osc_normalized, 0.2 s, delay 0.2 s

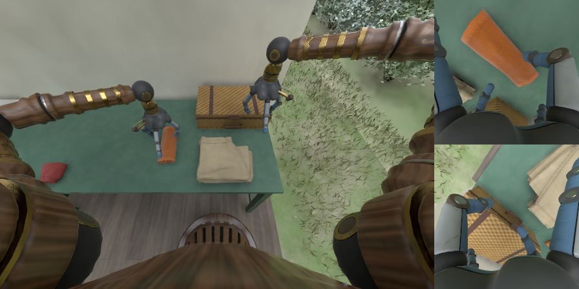R 665 -212 1030, 1 0 -100, 0 100 0, 84, tips 0 -52 179, 143 0 160, 0 52 179, -146 0 157. L 605 302 904, 0 0 -100, -9 100 0, 100, tips 0 59 179, 146 0 157, 0 -60 179, -146 0 157. Base. Head 0 56. Camera 108 2 1552, 55 0 -83, 1 -100 0

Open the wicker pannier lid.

[-0.003, 0.003, 0.002, 0.000, 0.000, 0.000, 0.14, 0.000, 0.000, 0.000, 0.000, 0.000, 0.000, 0.000, 0.000, 0.000, 0.000, 0.000, 0.000, 0.001, 0.018, 0.002, -0.001, 0.006, -0.011, -0.02, 0.000, 0.000, 0.000, 0.000, 0.000, 0.000, 0.000, 0.000, 0.000, 0.000, 0.000, 0.000, 0.014, -0.038, 0.010, 0.000, 0.000]
